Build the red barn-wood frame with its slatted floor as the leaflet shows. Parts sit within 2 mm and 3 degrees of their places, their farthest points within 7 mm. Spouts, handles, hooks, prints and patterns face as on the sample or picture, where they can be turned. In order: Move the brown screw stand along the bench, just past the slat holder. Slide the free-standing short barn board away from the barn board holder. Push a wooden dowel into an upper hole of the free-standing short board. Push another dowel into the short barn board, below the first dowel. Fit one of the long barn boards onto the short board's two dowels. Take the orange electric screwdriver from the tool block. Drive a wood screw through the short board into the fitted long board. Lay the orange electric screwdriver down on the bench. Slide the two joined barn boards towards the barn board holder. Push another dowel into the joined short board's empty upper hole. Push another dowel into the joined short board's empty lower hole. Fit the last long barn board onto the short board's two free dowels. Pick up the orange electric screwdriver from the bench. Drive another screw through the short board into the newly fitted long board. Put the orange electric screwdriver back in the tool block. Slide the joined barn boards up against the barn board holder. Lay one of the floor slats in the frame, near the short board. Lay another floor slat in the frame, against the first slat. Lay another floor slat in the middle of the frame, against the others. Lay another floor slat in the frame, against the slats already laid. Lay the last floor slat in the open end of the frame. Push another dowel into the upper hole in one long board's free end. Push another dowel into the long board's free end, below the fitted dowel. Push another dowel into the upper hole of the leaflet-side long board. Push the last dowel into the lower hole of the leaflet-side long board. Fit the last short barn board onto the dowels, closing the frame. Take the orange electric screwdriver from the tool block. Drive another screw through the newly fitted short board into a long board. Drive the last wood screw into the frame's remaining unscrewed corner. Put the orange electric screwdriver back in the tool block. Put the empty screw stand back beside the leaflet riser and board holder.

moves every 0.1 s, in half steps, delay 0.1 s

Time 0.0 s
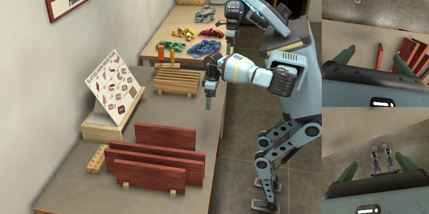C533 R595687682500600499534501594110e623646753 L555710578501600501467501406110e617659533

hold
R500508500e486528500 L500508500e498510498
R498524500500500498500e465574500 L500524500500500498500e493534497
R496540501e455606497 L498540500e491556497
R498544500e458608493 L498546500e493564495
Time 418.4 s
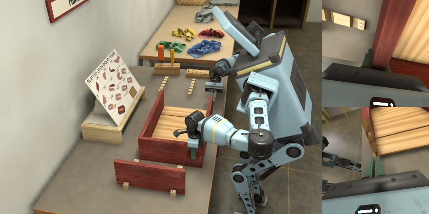C533 R570766667479550416403500524006e637735768 L533765544500600500524500597019e593707495

R496520487
R495524485
R495524485
R498518488
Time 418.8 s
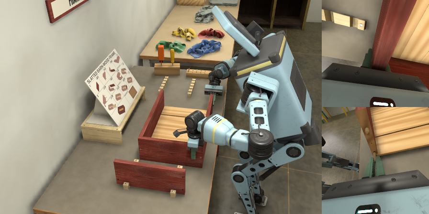C533 R569770664479550416403500524006e635738766 L533765544500600500524500597019e593707495

R499510494
R499504496
R499500496
R497500496
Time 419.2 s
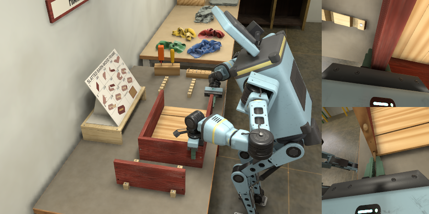C533 R569772663479550416403500524006e634740764 L533765544500600500524500597019e593707495

R497500494
R499500492
R498500490
R498500490
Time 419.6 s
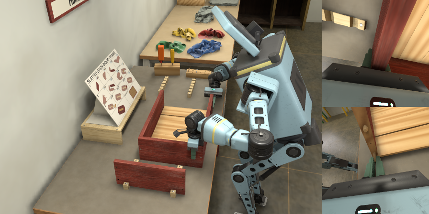C533 R569772661479550416403500524006e633741764 L533765544500600500524500597019e593707495

R499498492
R499496492
hold
hold
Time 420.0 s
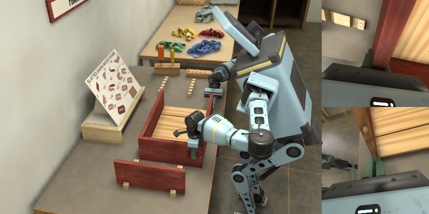C533 R569773660479550416403500524006e632741763 L533765544500600500524500597019e593707495

hold
R497496494
R496496490
R496498490
R496496490
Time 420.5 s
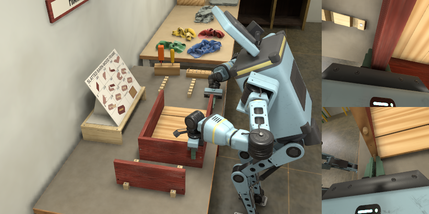C533 R568773660480550416403500524006e632741763 L533765544500600500524500597019e593707495

R499498494
R500498498498500500510
R500498498498500500509
hold
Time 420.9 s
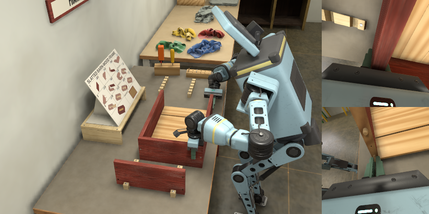C533 R568772659480550416403500524012e631742763 L533765544500600500524500597019e593707495

R500500500
hold
R501500504
R501500506
R502498510
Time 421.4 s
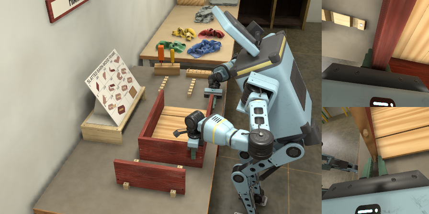C533 R568772659480550416403500524015e632742763 L533765544500600500524500597019e593707495

R505496515
R505496517
R503496516
R502496512
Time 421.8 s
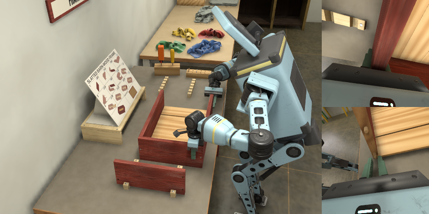C533 R569772662480550416403500524015e634740764 L533765544500600500524500597019e593707495

R503498506
hold
hold
R500500500502500500485
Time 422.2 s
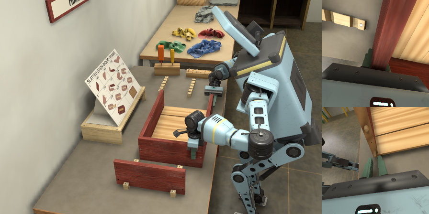C533 R570771664480550416403500524015e635740765 L533765544500600500524500597019e593707495

hold
R500500500500500500500
hold
hold
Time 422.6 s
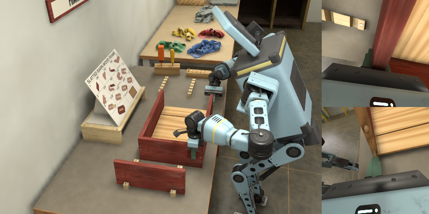C533 R570771664480550416403500524000e635739765 L533765544500600500524500597019e593707495

R498500498
R497500494
R498500490
R498500486 L500500500
R497500482e483500495 L501500504
